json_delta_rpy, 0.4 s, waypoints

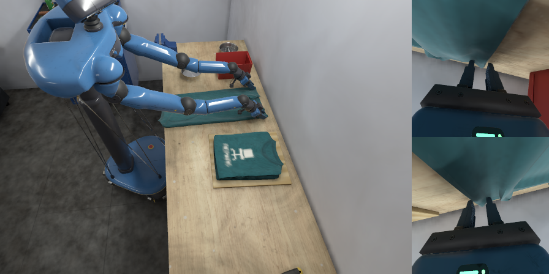R 876 -144 906, 72 5 -69, 1 100 9, 28. L 880 121 906, 72 -8 -69, 2 100 -8, 28. Base. Camera 343 -1029 1991, 11 57 -81, 99 -16 3

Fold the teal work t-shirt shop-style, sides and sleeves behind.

{"right": {"position": {"x": -0.2, "y": -1.8, "z": -3.3}, "rotation": {"roll": -0.6, "pitch": 0.6, "yaw": 0.0}}, "left": {"position": {"x": 0.2, "y": -0.8, "z": -5.1}, "rotation": {"roll": 0.6, "pitch": 0.3, "yaw": 0.5}}, "base": {"forward": -0.1, "left": 0.1, "turn_left": -0.1}}
